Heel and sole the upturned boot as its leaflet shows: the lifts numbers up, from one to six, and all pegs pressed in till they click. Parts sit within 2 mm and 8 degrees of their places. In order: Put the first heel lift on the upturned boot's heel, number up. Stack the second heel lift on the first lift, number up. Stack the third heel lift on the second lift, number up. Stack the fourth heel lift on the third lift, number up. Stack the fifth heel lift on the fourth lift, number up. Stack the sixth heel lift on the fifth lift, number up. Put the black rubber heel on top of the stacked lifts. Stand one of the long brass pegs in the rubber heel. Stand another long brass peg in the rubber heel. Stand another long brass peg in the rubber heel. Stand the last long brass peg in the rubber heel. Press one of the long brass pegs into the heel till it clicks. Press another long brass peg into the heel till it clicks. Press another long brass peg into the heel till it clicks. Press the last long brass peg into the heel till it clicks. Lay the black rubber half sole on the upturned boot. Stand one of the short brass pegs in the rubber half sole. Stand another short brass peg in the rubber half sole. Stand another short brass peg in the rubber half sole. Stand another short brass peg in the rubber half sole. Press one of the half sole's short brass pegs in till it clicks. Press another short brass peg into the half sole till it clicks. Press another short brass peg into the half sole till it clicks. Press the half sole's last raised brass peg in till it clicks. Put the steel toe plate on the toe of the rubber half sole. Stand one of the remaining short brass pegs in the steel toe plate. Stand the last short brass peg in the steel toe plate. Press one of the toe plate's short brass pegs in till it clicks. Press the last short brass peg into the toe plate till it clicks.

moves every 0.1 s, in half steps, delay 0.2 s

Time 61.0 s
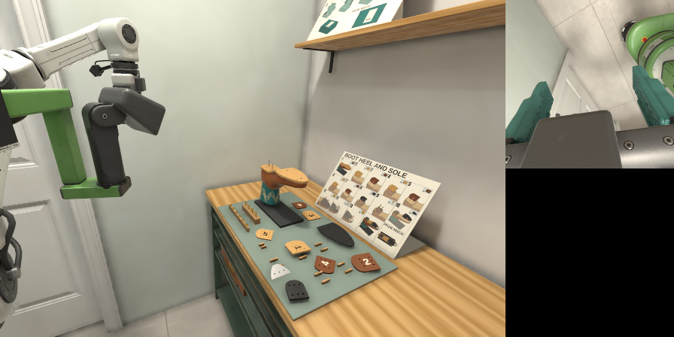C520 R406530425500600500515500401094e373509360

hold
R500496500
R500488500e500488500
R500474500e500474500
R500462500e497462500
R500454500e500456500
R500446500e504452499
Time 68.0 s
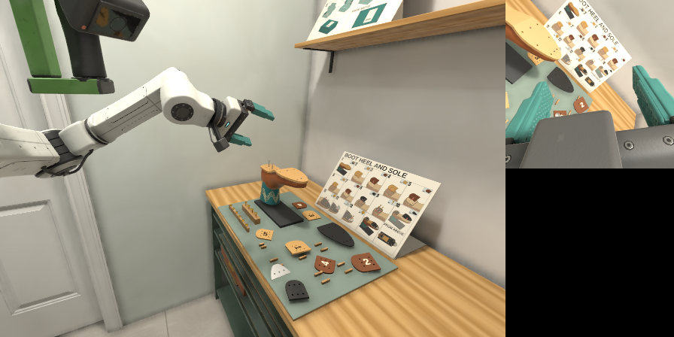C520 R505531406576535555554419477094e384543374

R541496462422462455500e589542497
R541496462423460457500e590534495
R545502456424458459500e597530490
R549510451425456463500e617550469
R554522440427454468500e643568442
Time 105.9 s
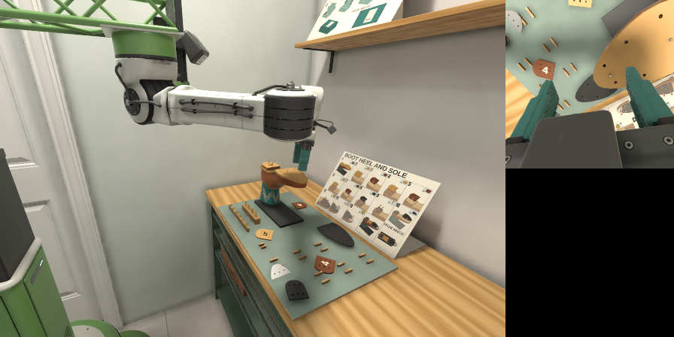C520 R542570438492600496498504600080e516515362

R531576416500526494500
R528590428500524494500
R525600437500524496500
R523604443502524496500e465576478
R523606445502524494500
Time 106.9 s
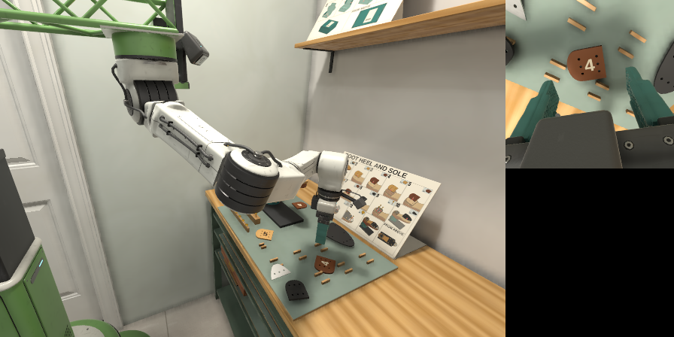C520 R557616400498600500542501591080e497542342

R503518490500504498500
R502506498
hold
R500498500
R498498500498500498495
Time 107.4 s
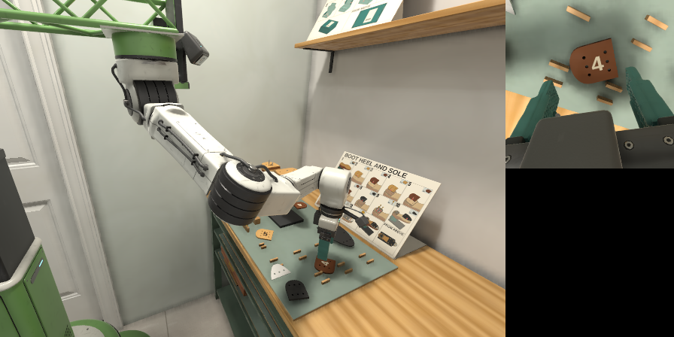C520 R558624396500600500547500588080e494548342

R498500500493498488500
R500502502489496477500
R498502502486494469500
R498502504484492465500
R500504504484492465500
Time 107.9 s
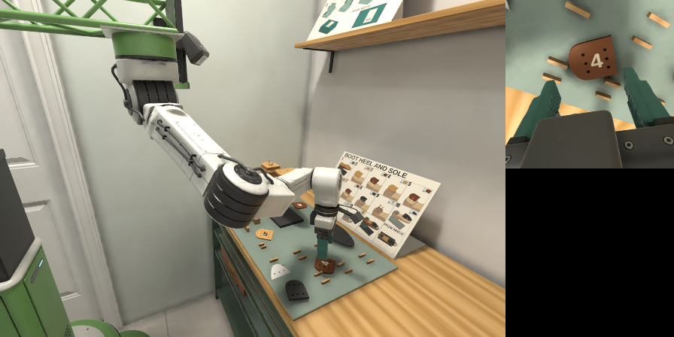C520 R558624396511599495546500589075e492548341

R502510502484494467500
R512528495487496475500
R524544493491496484500
R526548491496498492500
R518542493
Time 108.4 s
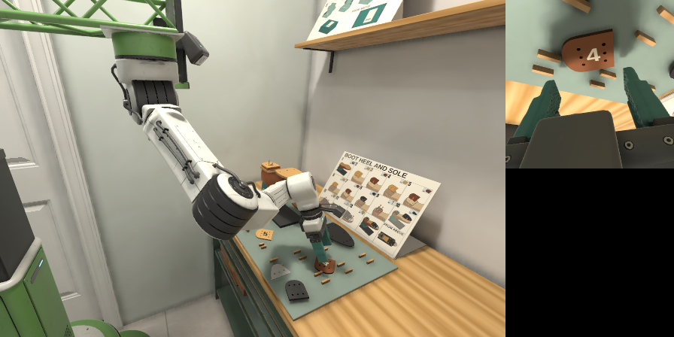C520 R560628396538591483540500591075e487554340

R510530493
R504522498
R500514500
R500508500500500500486
hold
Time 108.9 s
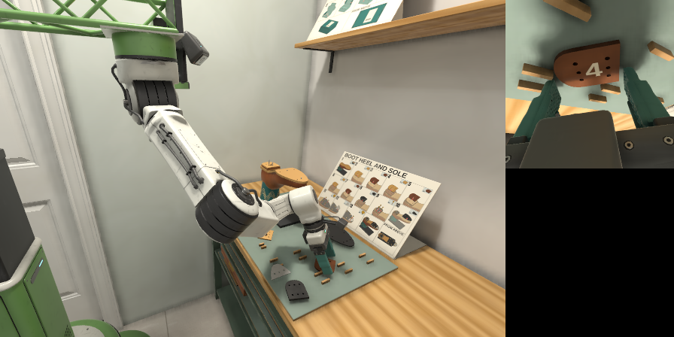C520 R563637395540590482540500592075e488558343

hold
hold
hold
hold
R498496500502502500490
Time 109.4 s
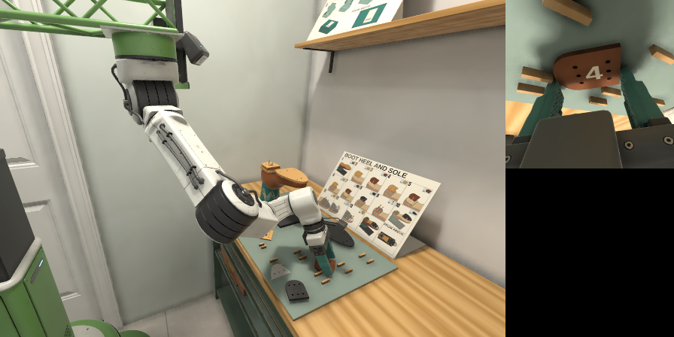C520 R563638395540590482540500592068e488559343

R496476504502504500500
R495450510504510502500
R487424527510526505500
R478406543515542509500
R473396554517550511500
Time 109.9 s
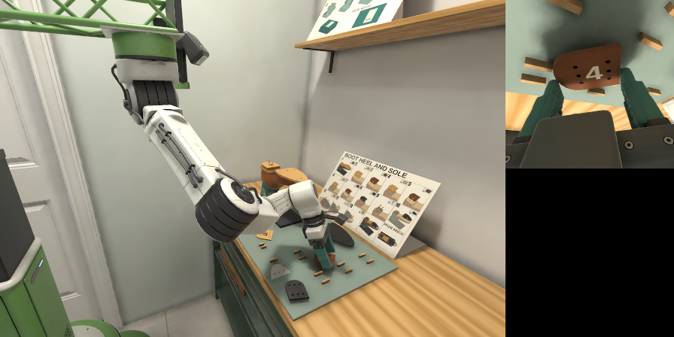C520 R562631396538591482545498589068e488557342

R473392556515552511500e538490530
R473392556513554511500e548474533
R473392558513556509500e562434527
R471392558511556509500e571392522
R471392560509558512500e574366528
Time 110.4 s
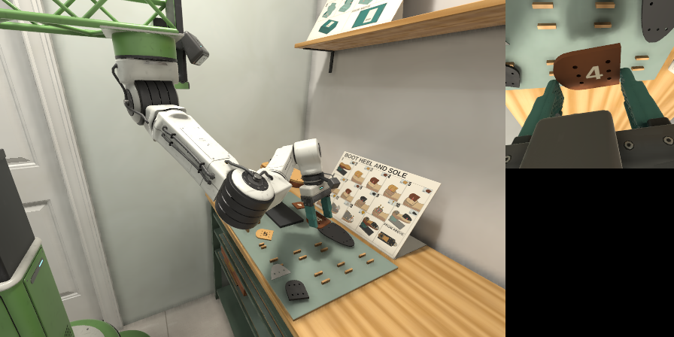C520 R556603410522596482581493559067e496554348

R466400570507560512500e568356540
R460412582505562512500e564356563
R455434597503564512500e557384581
R452456607501564512500
R448478615499562512500
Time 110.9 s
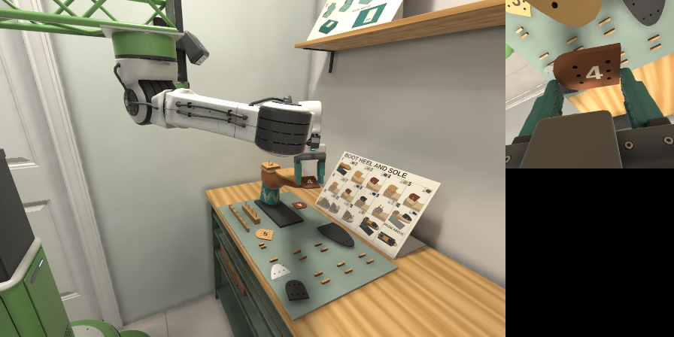C520 R547578429504598480600498509067e513521357

R448492617497560510500
R448500617493556510500
R448502615491556511500
R448502617488556509500
R448502615488554509500
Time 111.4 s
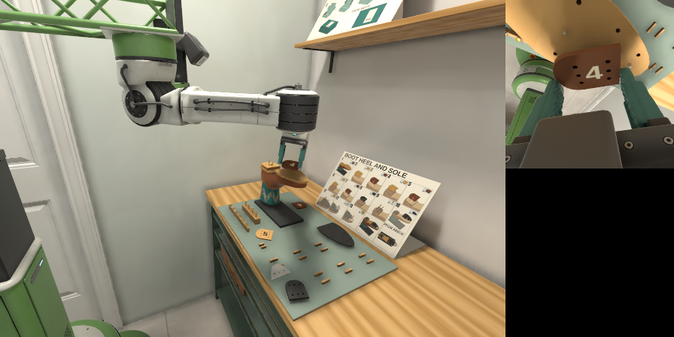C520 R533574459483597480589506455067e524515383

R448502615486552509500
R450502611484552509500
R457504596484546507500
R466506576488536505500e488450581
R479514547492522502500
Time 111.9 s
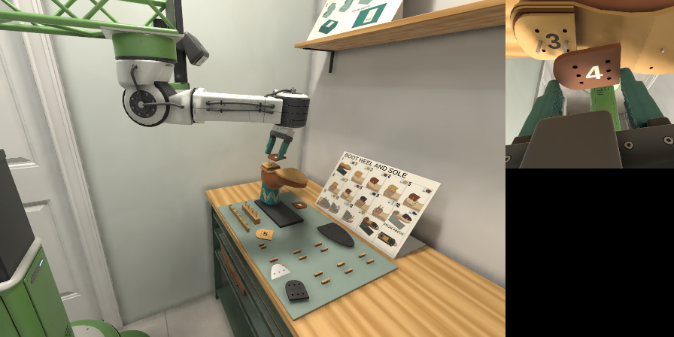C520 R520575489465592480557503418067e525518413

R491520523498510500500
R496518506
hold
R500500500500500500500
hold
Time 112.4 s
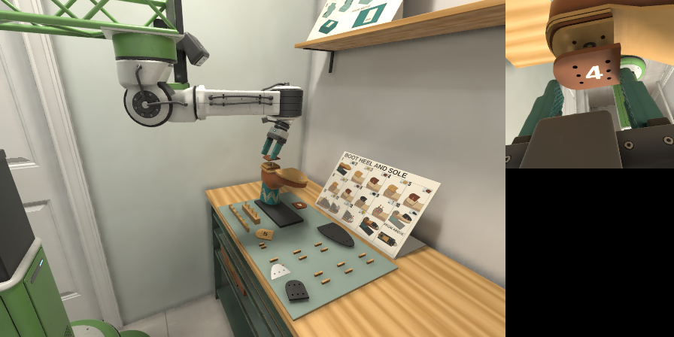C520 R516579498461590481545500411067e523514426

hold
R500502498
R498508498
R498510498
R498510498
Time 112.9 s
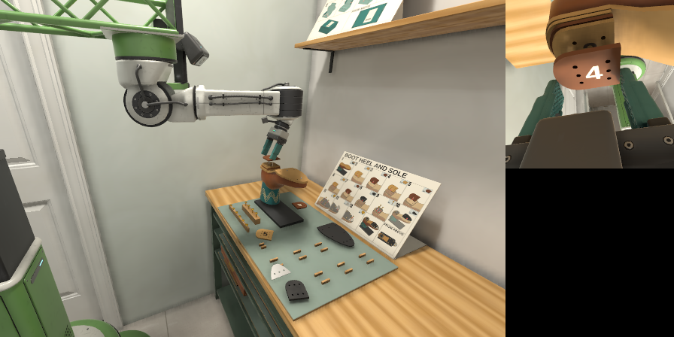C520 R516579498461590480545500411067e523514426

R500510498
R500510498
R500508500
R500510498
R500510500
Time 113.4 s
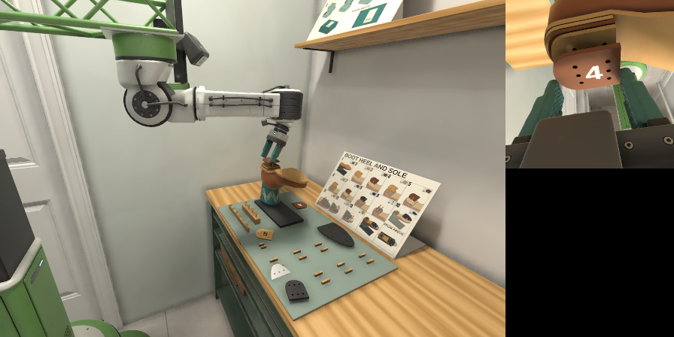C520 R516582498461590481545500411067e523516425

R500510500
R500510498
R500510498
R500510498
R500508500500500500510
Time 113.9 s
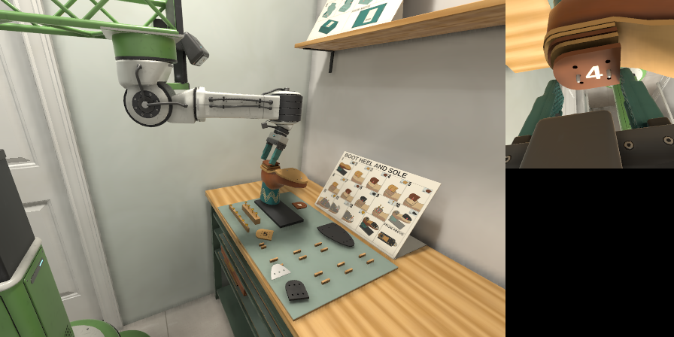C520 R516585498461590481545500411067e523518426

R500504500500500500509
hold
hold
hold
hold
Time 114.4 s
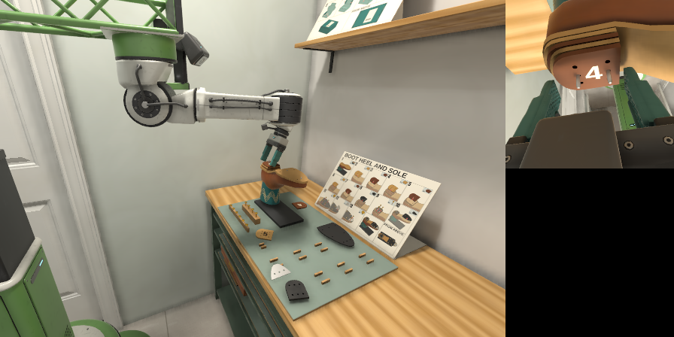C520 R516587498461590481545501411077e523519426

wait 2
R498476496
R497456488502498500500e505472482
R498456458506490498500e511468449
R494470426510482495500e515474415
R492480398516476493500e513482381
R490482384518472491500e504484362
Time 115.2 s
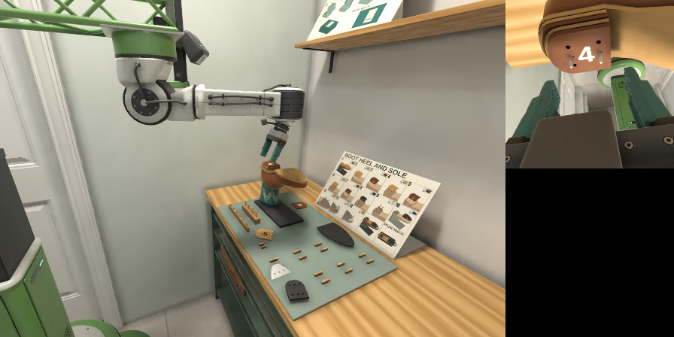C520 R515580494462591481548502412076e524514421

R489492376517470489500e494488358
R491506378517466489500
R492536388517464489500
R493564400515462487500
R494590422513464485500e469548410
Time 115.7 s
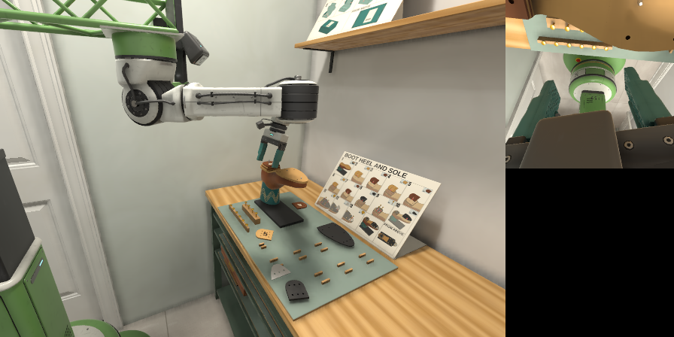C520 R513577464475596488569509428076e524511386

R497606440513466487500e468558430
R499616452511466487500e469566446
R500616456511468485500e467564454
R498610460509470485500e468558460
R498598464507474488500e470550468
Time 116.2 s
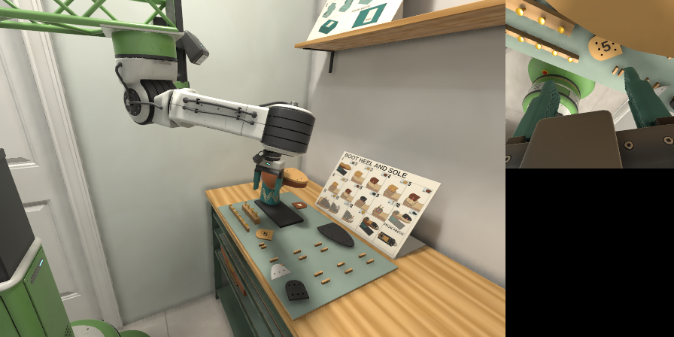C520 R512601444489599495590507456076e516525363

R501574474505480490500
R501546484504488494500
R500520492
R500506498500498498500
hold
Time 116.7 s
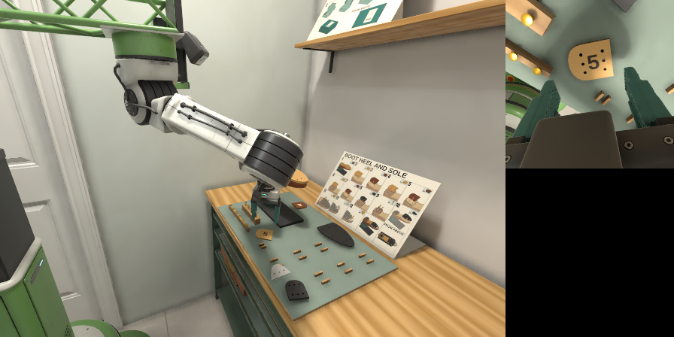C520 R512624436499600500597501476076e509537355

hold
R500524498
R500548498
R500556500500502500500
R500552502
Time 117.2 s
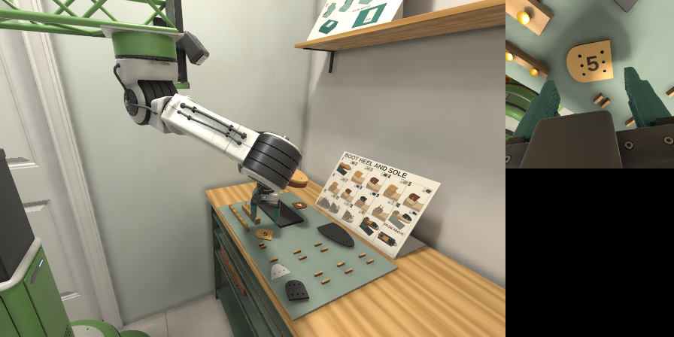C520 R512627436500600500597500477076e508538355

R498540500
R500526500
R500514500
R500508500500500500482
hold
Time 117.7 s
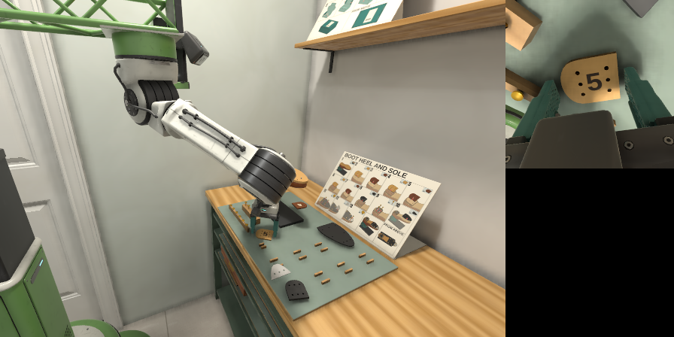C520 R512639436500600500597500476076e507546357

hold
hold
hold
hold
R500494500500500500490
